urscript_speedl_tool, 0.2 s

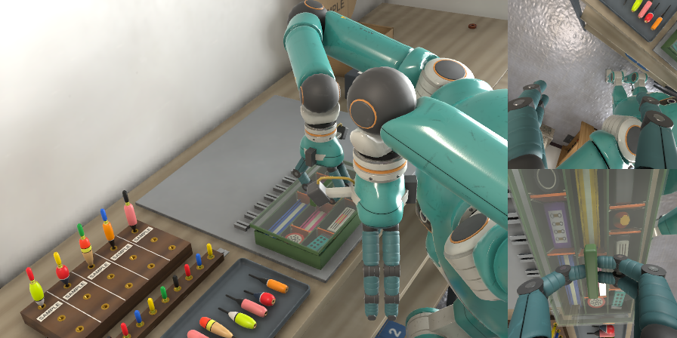R 66 783 1030, -1 100 0, 80 1 -60, 9, tips 0 -14 128, 12 12 130, -12 12 130. L 104 568 598, 0 100 0, 10 0 100, 126, tips 0 75 145, 12 -74 147, -12 -74 147. Base. Camera 1626, -5 56 83, 100 9 0

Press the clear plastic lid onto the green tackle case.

speedl(in_tool([-0.001, -0.001, 0.007, 0.00, 0.00, 0.00]), a=5) # right
rq_move(255) # right
set_thumb([0.000, 0.000, 0.000]) # right
set_index([0.000, 0.000, 0.000]) # right
set_middle([0.000, 0.000, 0.000]) # right
speedl(in_tool([0.000, 0.000, 0.000, 0.00, 0.00, 0.00]), a=5) # left
rq_move(0) # left
set_thumb([0.000, 0.000, 0.000]) # left
set_index([0.000, 0.000, 0.000]) # left
set_middle([0.000, 0.000, 0.000]) # left
set_base([0.000, 0.000, 0.00])
